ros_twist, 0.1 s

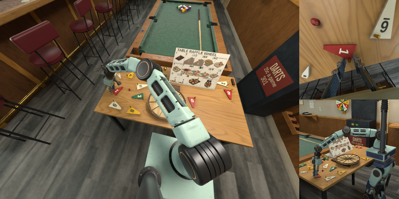R 428 601 33, 1 24 -97, -100 2 0, 29. Base. Camera -14 151 749, 50 12 -86, 24 -97 0

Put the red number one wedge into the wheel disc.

twist: {linear: {x: -0.001, y: 0.000, z: 0.005}, angular: {x: 0.00, y: 0.00, z: 0.00}}
gripper: {position: 0.000}
cmd_vel: {linear: {x: 0.000, y: 0.000}, angular: {z: 0.00}}
